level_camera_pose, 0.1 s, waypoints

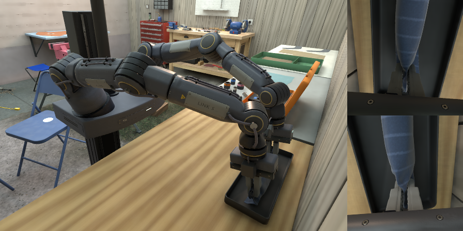R 233 457 410, 17 98 -13, 77 -21 -60, 7. L 350 458 564, 16 98 -12, -78 20 59, 7. Base. Camera 1293, 1 47 88, 100 -2 0
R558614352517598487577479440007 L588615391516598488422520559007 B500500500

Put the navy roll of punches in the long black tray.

R561617351517598487577479440005 L590617389516598489422520559006 B501500500
